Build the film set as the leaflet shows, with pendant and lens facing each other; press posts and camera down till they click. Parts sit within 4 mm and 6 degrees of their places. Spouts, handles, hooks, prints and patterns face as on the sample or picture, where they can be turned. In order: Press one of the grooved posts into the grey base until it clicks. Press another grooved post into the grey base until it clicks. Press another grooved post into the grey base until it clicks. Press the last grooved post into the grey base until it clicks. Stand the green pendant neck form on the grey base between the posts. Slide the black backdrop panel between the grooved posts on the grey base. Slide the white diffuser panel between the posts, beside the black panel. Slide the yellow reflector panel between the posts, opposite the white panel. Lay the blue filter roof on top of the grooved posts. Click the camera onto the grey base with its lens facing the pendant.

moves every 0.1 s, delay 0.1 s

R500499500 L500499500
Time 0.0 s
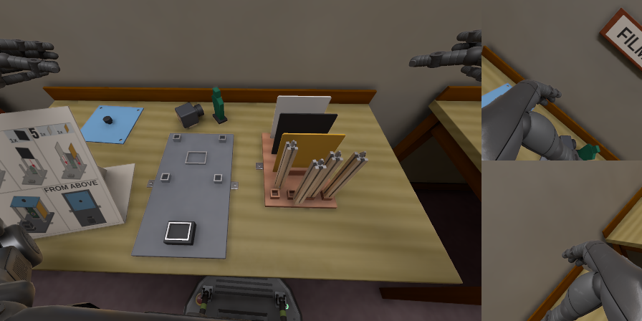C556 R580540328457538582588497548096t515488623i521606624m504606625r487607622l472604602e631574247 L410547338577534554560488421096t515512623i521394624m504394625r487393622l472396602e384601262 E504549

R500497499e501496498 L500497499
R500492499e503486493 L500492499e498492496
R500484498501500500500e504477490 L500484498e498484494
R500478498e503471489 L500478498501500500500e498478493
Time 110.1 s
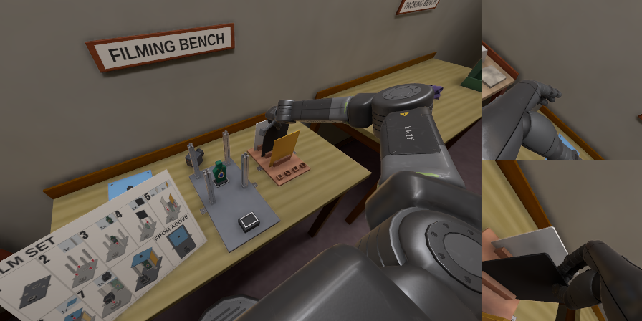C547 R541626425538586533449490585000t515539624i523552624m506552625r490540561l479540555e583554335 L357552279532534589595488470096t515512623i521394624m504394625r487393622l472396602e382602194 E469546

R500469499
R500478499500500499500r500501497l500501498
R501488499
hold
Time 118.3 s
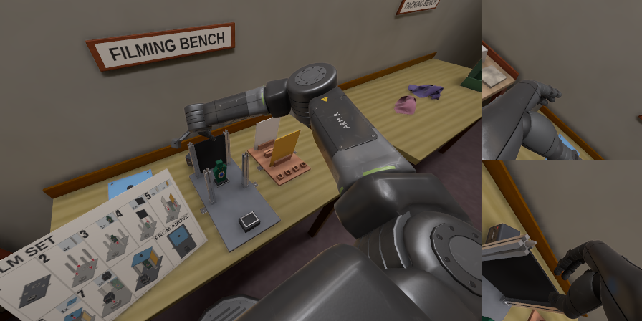C547 R472618400536587533441495580027t515525624i523567625m506568626r490542560l478539555e542548345 L357552279532534589595488470096t515512623i521394624m504394625r487393622l472396602e383602194 E469546

R547484527501503500500e533492499
R548489529501503501500r500500502e532496498
R548496530501503501500r500500502l500500501e529499497
R548501530501503500500
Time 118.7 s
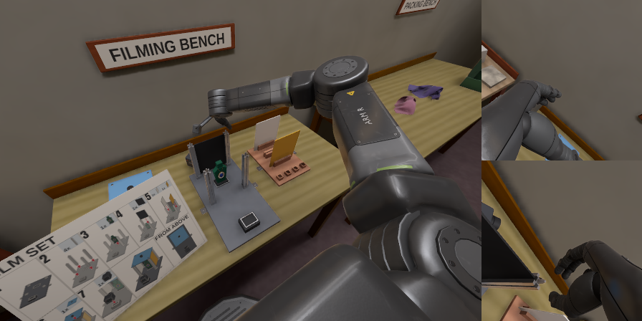C547 R488614410537587533443493582027t515526624i523568625m506568626r490540564l479539559e552546344 L357552279532534589595488470096t515512623i521394624m504394625r487393622l472396602e383602194 E469546

R548503531502503500500i500501500r500500502
R548505530
R548506530501502500500e518505496
R547506529
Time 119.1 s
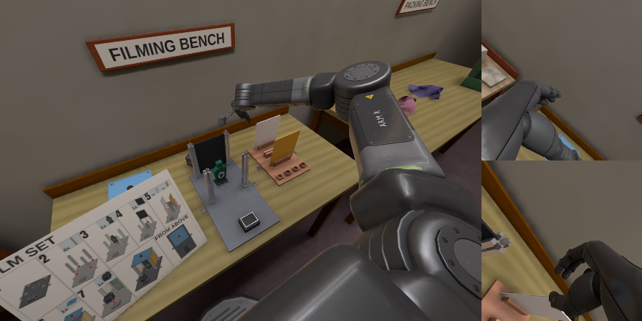C547 R510615425538587533447492584028t515526624i523568625m506568626r490540566l479539559e564549342 L357552279532534589595488470096t515512623i521394624m504394625r487393622l472396602e383602194 E469546

R546507528501501500500
R543508526501501500500
R532508520
R520507512501501500500
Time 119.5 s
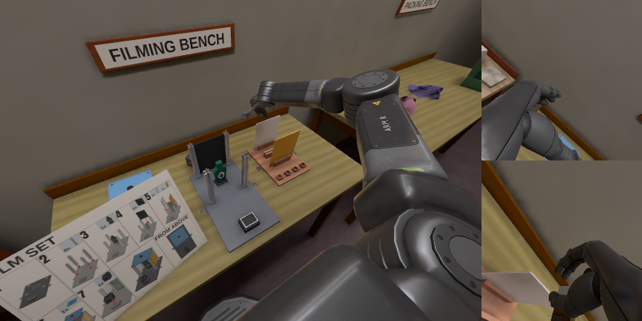C547 R527619435539586532448491585028t515526624i523569625m506568626r490540566l479539559e567552341 L357552279532534589595488470096t515512623i521394624m504394625r487393622l472396602e383602194 E469546

R508504505
hold
hold
hold
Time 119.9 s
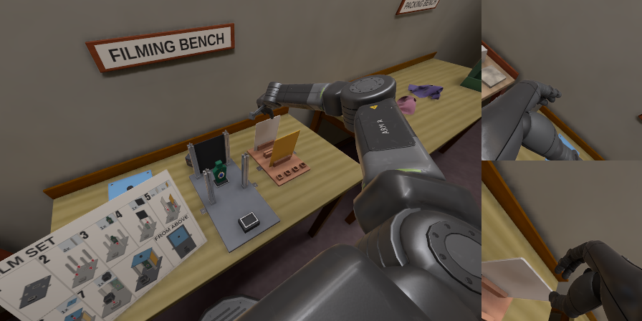C547 R532621439539586533449491585028t515526624i523569625m506568626r490540566l479539559e567554341 L357552279532534588595488470096t515512623i521394624m504394625r487393622l472396602e383602194 E469546

hold
hold
R500498498
hold
hold
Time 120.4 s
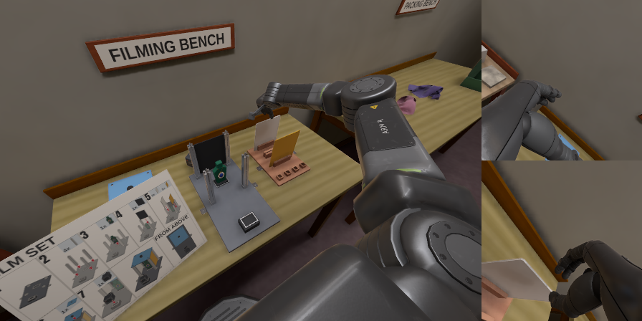C547 R532621438539586533449491585028t515526624i523569625m506568626r490540566l479539559e567554341 L357552279532534589595488470096t515512623i521394624m504394625r487393622l472396602e383602194 E469546

hold
R500504499500500501500t500504501i500495500m500494500
R501510499
R501517500t500504500i500495500e494507502
R501519501t500506500i500495500m500494500e492508502
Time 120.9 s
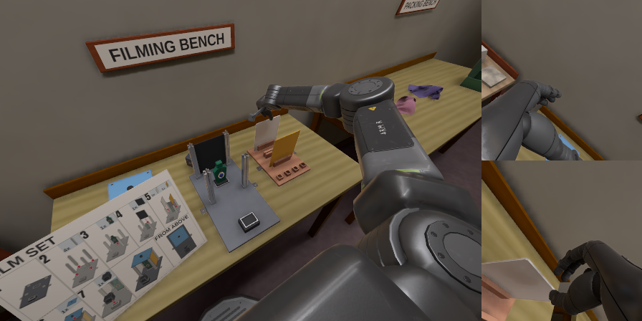C547 R532624438538586533449490585020t515529625i523564625m506563626r490540566l479539559e567555341 L357552279532534589595488470096t515512623i521394624m504394625r487393622l472396602e383602194 E469546

R501518500t500506500i500495500m500494500e494509501
R502513500t500505500i500495500m500494500e496507500
R501507499t500505500i500494500m500494500
Rt500506500i500494500m500494500
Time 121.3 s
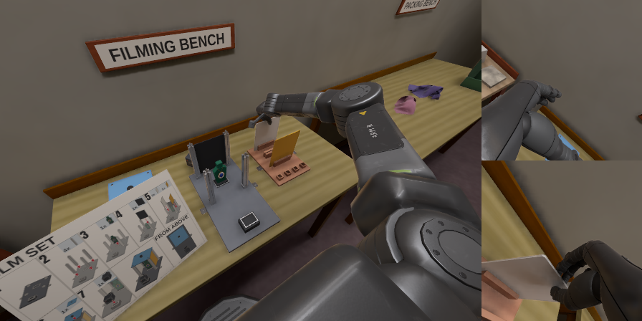C547 R532631439538586533449490585008t515535625i523559626m506557626r490540566l479539559e565559342 L357552279532534588595488470096t515512623i521394624m504394625r487393622l472396602e383602194 E469546

R501499499i500494500m500495500
Rt500504500i500494500m500498500
Rt500508497i499497498m500496497r500501499
Rt501515494i499495497m499492495r500500497l500501498
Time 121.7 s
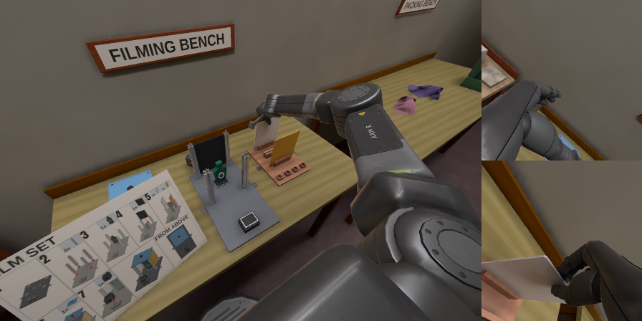C547 R532631439538586533449490585001t515538625i524553626m506553627r490540566l479539559e564559342 L357552279532534589595488470096t515512623i521394624m504394625r487393622l472396602e383602194 E469546

Rt502521491i498493496m499490494l501500497
Ri498492496r500500497l501501497
Ri498491496m499489494r500500497l501501498
R501497499r500500497l501500498
R501491499r500500497l500500498
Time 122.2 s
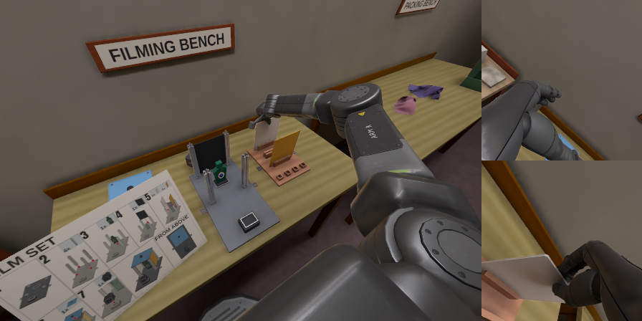C547 R532632439538586533449490585000t515540624i523552625m505553625r490540562l479540556e564559342 L357552279532534589595488470096t515512623i521394624m504394625r487393622l472396602e383602194 E469546

R500483499
R500473499i498492497r500500497l500500498
R500467499
R501469499r500501498l500501498
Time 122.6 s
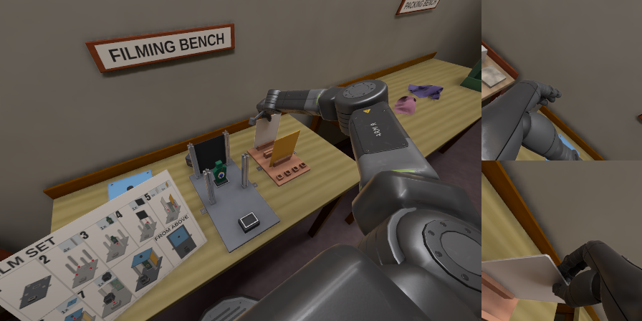C547 R532624439538586533449490585000t515540624i523553625m504553625r491540559l479540553e567555341 L357552279532534588595488470096t515512623i521394624m504394625r487393622l472396602e383602194 E469546

R500477499
R500488499
Ri498490496r499501499l500501499
hold
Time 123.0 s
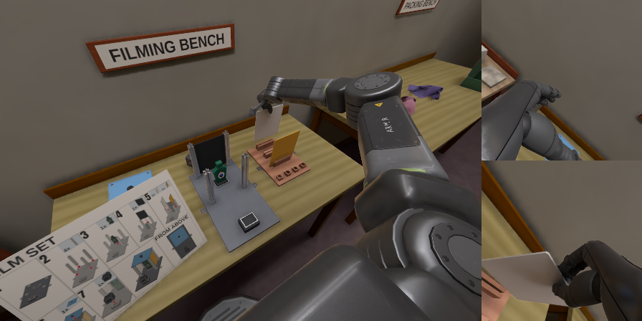C547 R532617439538586533449490585000t515540624i523553625m504552625r491541558l479541552e569552341 L357552279532534588595488470096t515512623i521394624m504394625r487393622l472396602e383602194 E469546

hold
R500488498500496500500r500501499e504492498
R498476496500491500500
R492462492500487500500
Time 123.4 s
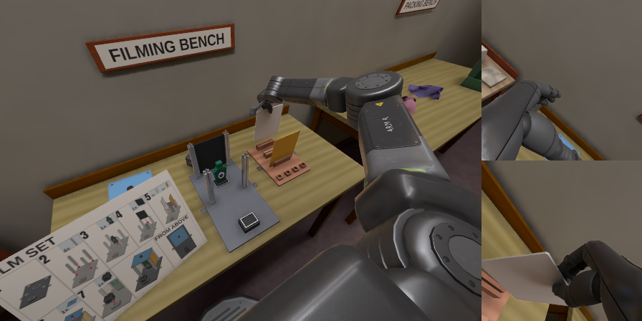C547 R532614439537586534446491583000t515540624i524553625m504552625r490542556l478542551e571549340 L357552279532534588595488470096t515512623i521394624m504394625r487393622l472396602e383602194 E469546

R485455488500483500500
R478453484500481500500
R473455480499480500500
R469458476499480500500e508485494
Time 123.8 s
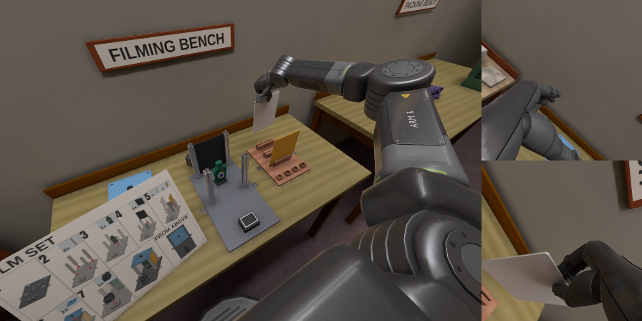C547 R524596434528586542427491568000t515540624i524553625m504552625r490542556l478542551e577543337 L357552279532534589595488470096t515512623i521394624m504394625r487393622l472396602e382602194 E469546

R468462472500481500500e507484494
R466467468500481499500
R466472465499481499500
R466477461499480500500
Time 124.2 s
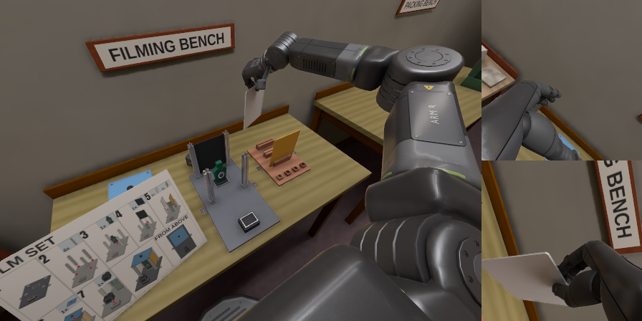C547 R512583424518586548413491548000t515540624i524553625m504552625r490542556l478542551e579539335 L357552279532534588595488470096t515512623i521394624m504394625r487393622l472396602e382602194 E469546

R467482459499480500500
R467488457499481499500
R467491455500481499500e500496499
R468495454500480500500e500496499
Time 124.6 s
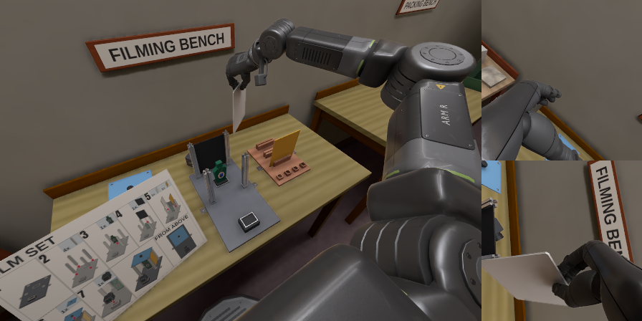C547 R495575405503586550402493518000t515540624i524553625m504552625r490542556l478542551e581537334 L357552279532534589595488470096t515512623i521394624m504394625r487393622l472396602e382602194 E469546

R469497456499481500500
R468498458499481500500
R469499460499481500500
R470499464500480500500
